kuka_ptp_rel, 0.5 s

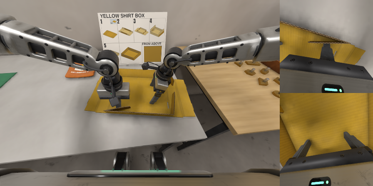R joints 100 32 -116 104 -82 54 -18, 423 -65 17, 2 26 -96, 100 -8 0, 110. L joints 107 30 -118 119 -81 68 -96, 332 97 35, -9 2 -100, -2 100 2, 0. Torso joints 334. Base. Head 0 52. Camera 115 0 401, 62 0 -78, 0 -100 0

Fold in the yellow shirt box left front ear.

R: GRIP(110.0)
L: PTP_REL {A1 -0.17, A2 -0.43, A3 0.08, A4 0.52, A5 -0.33, A6 -0.19, A7 1.03}
